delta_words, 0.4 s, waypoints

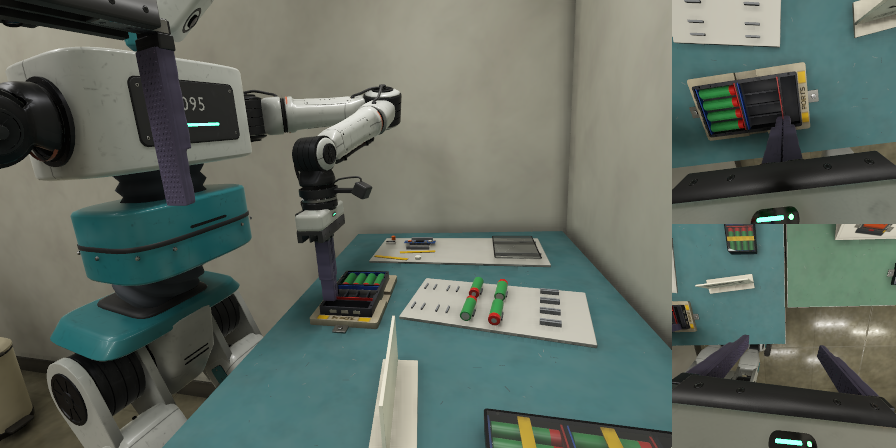R -166 31 247, 0 100 0, -46 0 -89, 128. L -40 288 661, 0 100 0, -30 0 -95, 1. Base. Camera 329, -2 23 97, 99 10 0

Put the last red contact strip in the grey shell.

R right 0 L up 1 tipaway 0 open 13 B500500500
